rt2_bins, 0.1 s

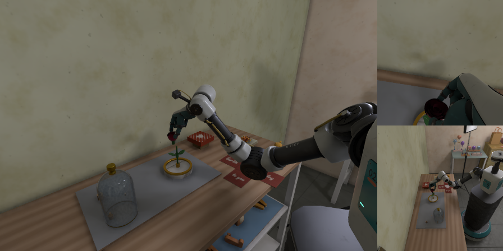R 582 -384 204, 31 27 -91, 65 -76 0, 18, tips 15 23 124, 16 67 125, 6 45 62, -10 42 56, -22 41 51. Base. Camera 321 293 540, 25 -89 -38, -97 -26 -3

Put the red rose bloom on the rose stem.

0 127 127 125 128 128 127 248 128 128 128 128 128 128 128 128 128 128 128 128 128 128 128 128 128 128
